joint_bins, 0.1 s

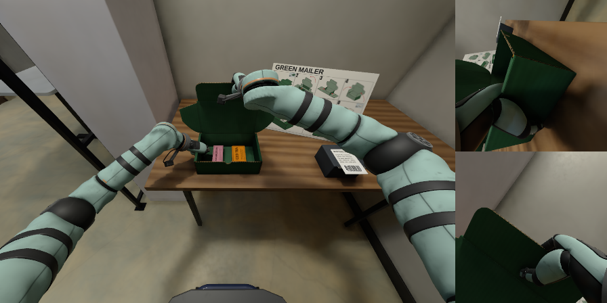R joints 89 40 -55 93 47 -78 98, 685 -19 1035, 51 24 -83, 85 0 53, 0, tips 13 32 104, 18 43 105, 4 42 105. L joints 58 38 -35 84 85 -71 -34, 628 111 797, 42 7 -91, -11 99 2, 5, tips 13 -28 104, 17 -44 106, 4 -46 105. Torso joints 166. Base. Head 0 34. Camera 197 -1 1280, 68 0 -73, 0 -100 0

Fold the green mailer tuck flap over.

122 128 127 133 105 133 134 0 128 128 128 128 128 128 128 128 128 128 128 128 128 128 128 128 0 128 127 128 128 129 128 128 129 128 128 128 128 128 128 128
